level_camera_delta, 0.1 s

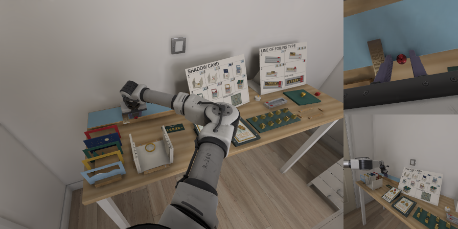R -189 546 599, -13 91 39, 95 0 32, 36. Camera 626, 0 67 74, 100 0 0

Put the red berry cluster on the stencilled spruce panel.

R500505501500500500500
